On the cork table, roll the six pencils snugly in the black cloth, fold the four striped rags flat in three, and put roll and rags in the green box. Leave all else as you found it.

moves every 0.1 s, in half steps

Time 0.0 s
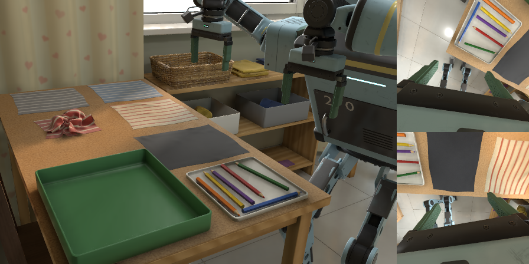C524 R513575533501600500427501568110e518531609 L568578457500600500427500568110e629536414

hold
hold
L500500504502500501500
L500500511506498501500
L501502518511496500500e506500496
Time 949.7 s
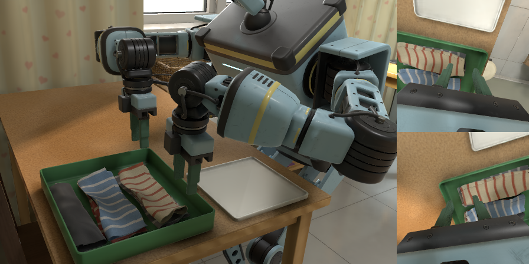C524 R470609466503600494548494413045e440564540 L499608420495600507548509413047e573570393

hold
hold
hold
R497512492502498501492 L489512500495498496492
R494524484505496502500 L480524500492496494500
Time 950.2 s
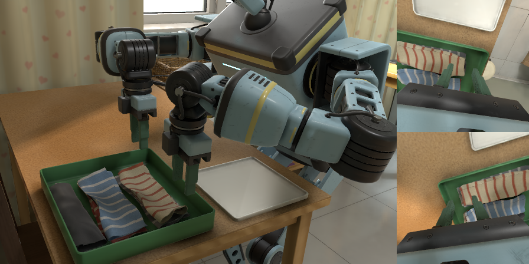C524 R470610465502600496549495413037e440565540 L497609420497600505549506413039e571570393

R492530483507496503492 L478530499491496496500
R494528484505496502492 L483530499493496497492
R496526489504498502492 L487526499495496498500
R497526492503498503492 L491524500496498498492
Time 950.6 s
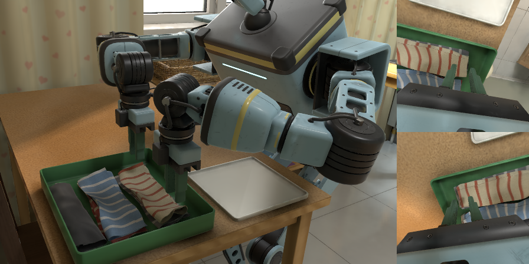C524 R469615462501600500551499414026e442567535 L494615419500600501551501414031e566572395

R497526497501498503492 L496526500
R500524500500500500491 L500526500500500500492e500504500
R500522500 L500524500
R500522500 L500520500
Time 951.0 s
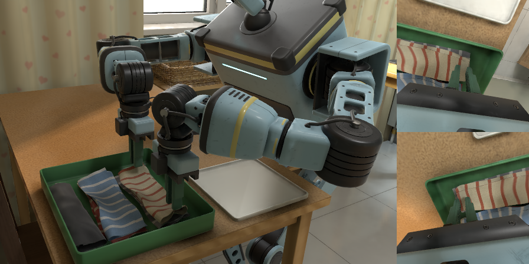C524 R469621462500600500552500414012e443570535 L493621419500600500552500414015e566573395

R500522500 L500520500
R500520500 L500520500
R500520500 L500520500
R500518500e500502500 L500518500
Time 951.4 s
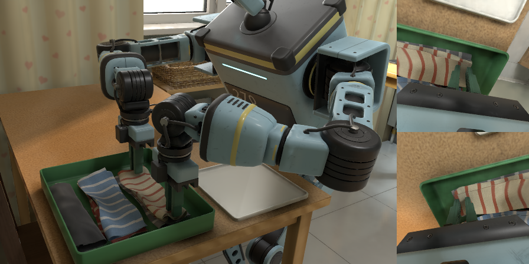C524 R469626462500600500552500414012e443572535 L493625419500600500552500414015e566576395

R500510500 L500512500
L500504500500500500497
R500500500 L500500500500500500496
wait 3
R500502500 L500502500
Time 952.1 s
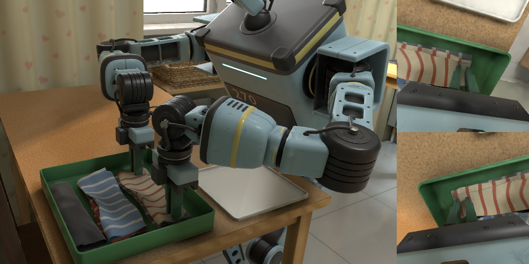C524 R469626462500600500552500414012e443572535 L493626419500600500552500414011e566576395

R500504500 L500504500500500500503
L500506500
L500506500
R500502500
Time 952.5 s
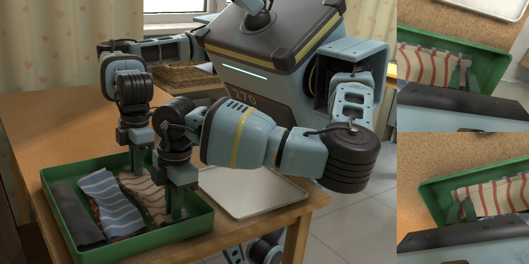C524 R469627462500600500552500414012e443572535 L493626419500600500552500414014e566577395

hold
hold
R500502500
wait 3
R501502498
hold
R500502500
hold
R500498500 L500500500
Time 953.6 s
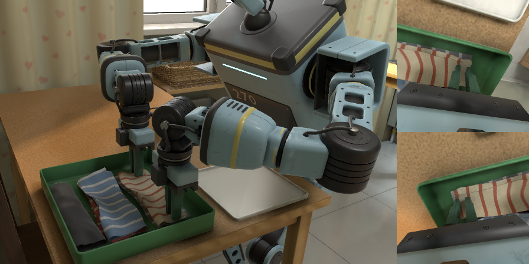C524 R469627462500600500552500414012e443573535 L493626419500600500552500414014e566577395

R500490500 L501492498
R500482500 L500484500
R498476499 L500476500
R498468499500500500506 L500468500500500500505
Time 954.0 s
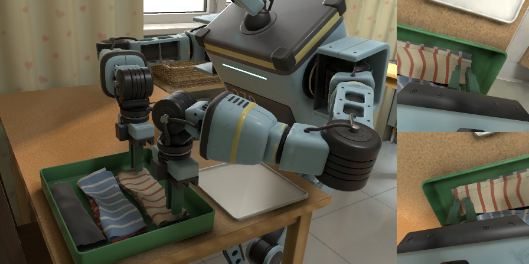C524 R468623462500600500552500414012e443571535 L494623419500600500552500414014e566575395

R496462500 L497462497
R490454498500500500517 L495454491500500500519
R483444499 L492446488
R481440498500500500518 L491440485500500500518
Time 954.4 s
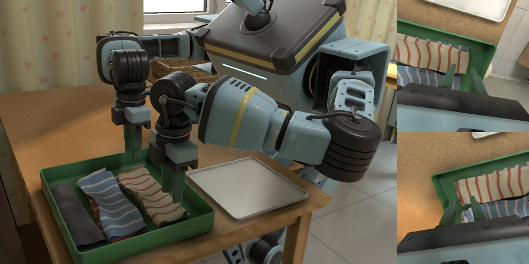C524 R466612462500600500552500414040e443566535 L492612417500600500552500414040e565571395

R478436499 L489436484
R478440499500500500517e502462501 L490440483500500500517e490458502
R479444497 L492446483e492450503
R484456497500500500506 L493456486500500500506e497458503
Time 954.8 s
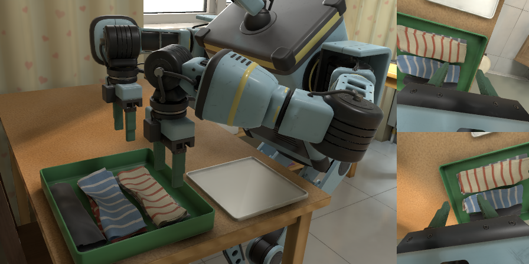C524 R462600461500600500551500414070e443559536 L490599414500600500552500414070e563562396

R487470499 L493470491
R494484499 L496482494
R497494501
R500498500
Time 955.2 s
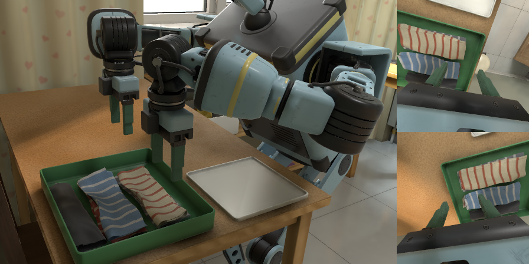C524 R460596461500600500552500414070e443556535 L490596413500600500552500414070e563559396

hold
hold
R490516489500500500492 L471516502500500500492
R478530480 L444530504
R473536477 L433536503500500500492
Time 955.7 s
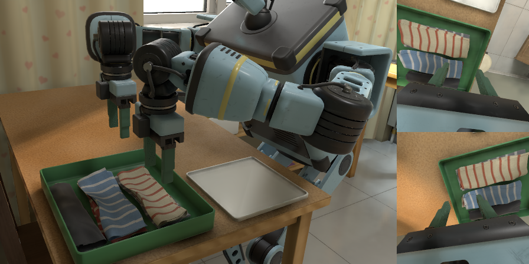C524 R458599459500600500552500414062e444558534 L484599413500600500552500414062e557561398

R477534479500500500492 L437532503500500500492
R480532480 L442532503
R481532483500500500492 L446532503501500503492
R481530483 L453532503501500503492
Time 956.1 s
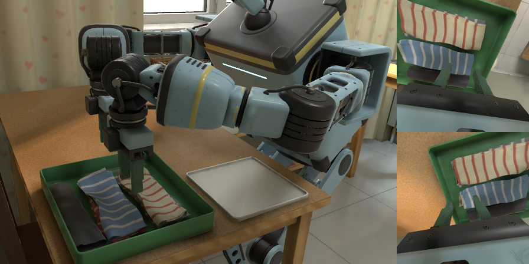C524 R453607455500600500552500414046e445562531 L471606414500600501552501414050e546563405

R483530484500500500492 L458530501499500502492
R488530488 L464528502500500500492
R489528491499500502492 L473528501500500500492
R492528492 L481528503499500502492
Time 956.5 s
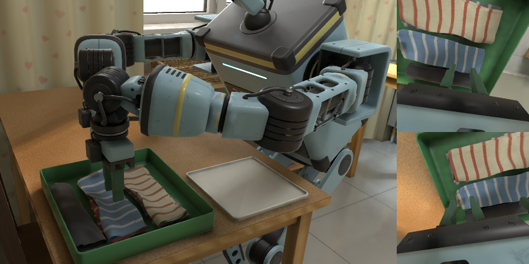C524 R450613452500600500552500414030e446565529 L463613414500600501552501414034e540566410

R495528496500500500492 L487526501499500502492
R498526499 L494526499500500500492e494506504
R500524500500500500491e499506502 L498526499500500500492
R500524500 L500524500500500500491
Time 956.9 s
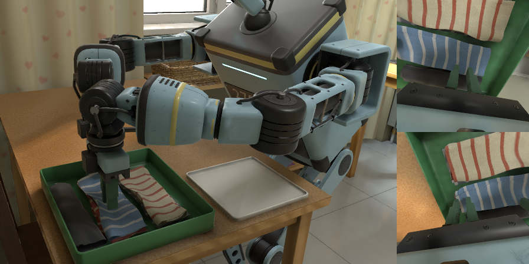C524 R450619451500600500552500414013e446568529 L461618414500600501551501414018e538568411

R500522500 L502524501
R500524500 L500524500
R500522500 L500522500
R500522500 L500522500
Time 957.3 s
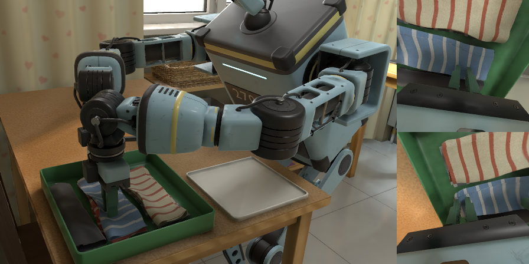C524 R450624451500600500552500414013e446570529 L462623414500600501552501414013e538571411

R500520500 L500520500
R500512500 L500512500
hold
hold
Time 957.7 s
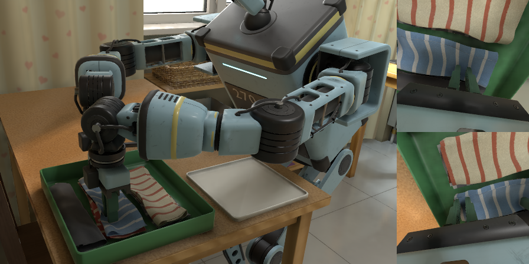C524 R450626451500600500552500414013e447571529 L462626414500600501551501414013e539572411

hold
L500502500
R500504500 L500504500
L500506500
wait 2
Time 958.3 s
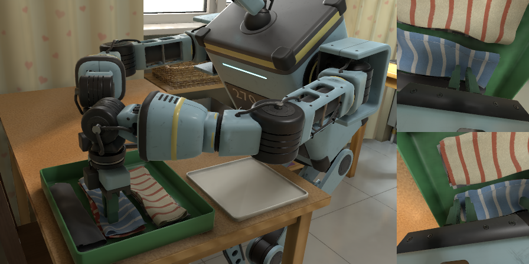C524 R450626451500600500552500414013e447571529 L462627414500600501552501414013e539573411

hold
L500504500
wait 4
L501504498
hold
hold
R497494501 L500496500
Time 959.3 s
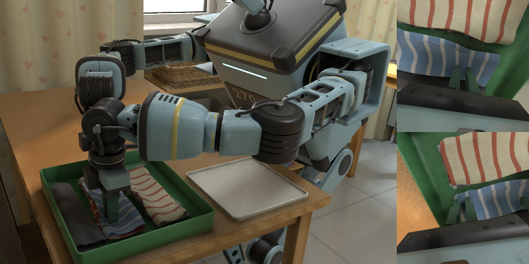C524 R450626451500600500552500414013e447571529 L462627414499600501551501414013e539573411

R497486501 L500488500
R500478500 L498478499
R502474501500500500506 L501472498500500500506
R502466501 L508464497
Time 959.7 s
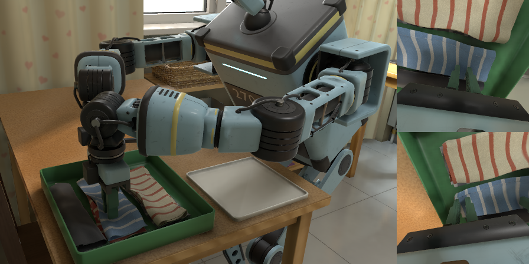C524 R450622452500600500552500414019e446569529 L462623414500600501551501414019e539571411

R501458503500500500514 L516458494500500500514
R502450505 L526448490
R501444507500500500517 L538442484500500500517
R500440509 L544436480
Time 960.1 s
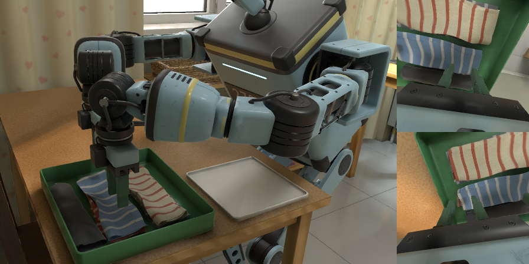C524 R450612453500600500552500414047e446565530 L467612412499600501551501414047e544566406

R502442510500500500517 L547436481500500500517
R502444510e498466505 L546442481e543468475
R502452510500500500506 L540450483500500500507
R501464507 L532462488
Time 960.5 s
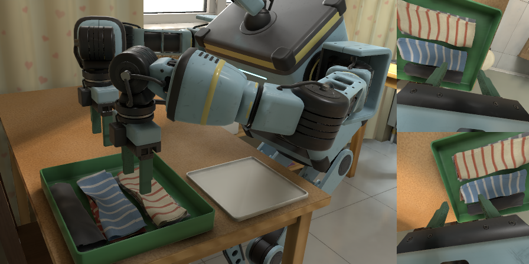C524 R450600455500600500552500414069e445558531 L477599408499600501552501414071e552560401

R500476504 L521474492
L511490496501500498500
hold
R500500500 L500500500
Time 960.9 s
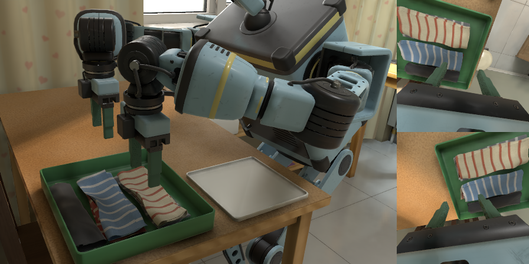C524 R451597455500600500552500414069e445557531 L480596407499600501552501414071e555559400

hold
hold
R505498509500500500503 L506498507
R508494521500500500506 L512494516500500500505
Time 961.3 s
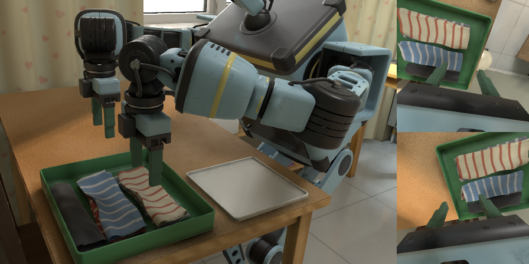C524 R451596457500600500552500414076e445557532 L481596408499600501552501414071e555559400

R512490533 L520490528
R518486543500500500506 L527486538500500500509
R522482553 L536482546e524478491
R527478562500500500506e480480550 L541480555500500500506e528470490
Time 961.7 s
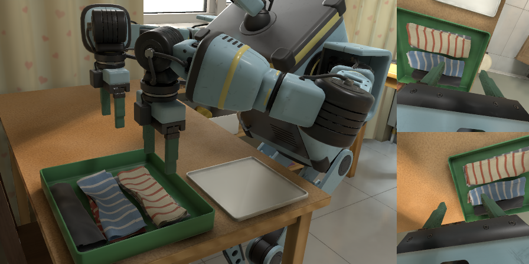C524 R455593467500600500552500414087e441556539 L487592417499600501552501414088e559557398

R529478567e482476556 L546480559e524474491
R529478567501500498505e484470556 L545480561501500498505
R529480567e488476553 L544480559e507488499
R528478567503500499506 L544478559500500500506e518470499
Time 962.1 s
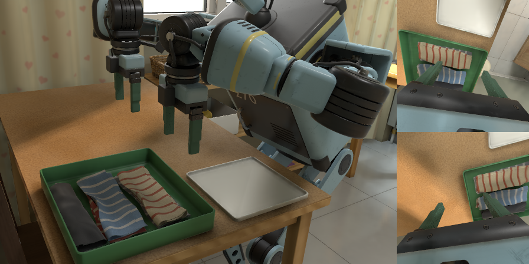C524 R462588481500600500552500414098e437551552 L497588430499600501552501414099e563552397

R529480569 L546480559e520464500
R529476567500500500506e494478554 L546478559500500500506
R528478567e496476553 L543480560
R526478566500500500504 L542478558501500498504
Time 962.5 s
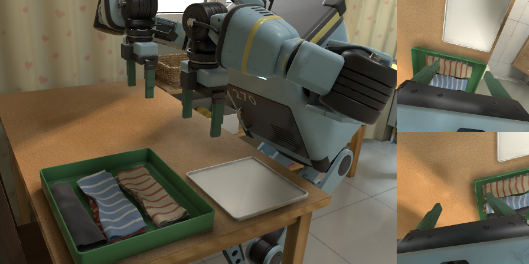C524 R468583496499600499552500414109e436547563 L507583443499600500552501414109e566546397

R525482559 L537480551
R520486548 L532486542
R515488535503500499500 L524490530
R511492524 L516494522
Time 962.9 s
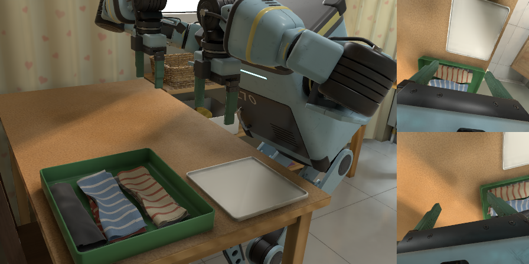C524 R472580505500600500552500414108e436545571 L513581451500600500552501414109e566543398

R506496511 L508496512498500499500
hold
R500500500
hold
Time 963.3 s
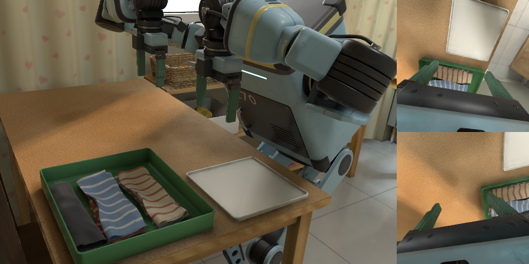C524 R472580506500600500552500414108e436545572 L514580452500600499552500414109e565542398

hold
hold
hold
hold
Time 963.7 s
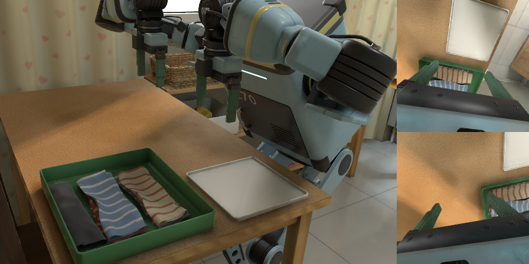C524 R472580506500600500552500414108e436545572 L514580452500600500552500414109e565543398

hold
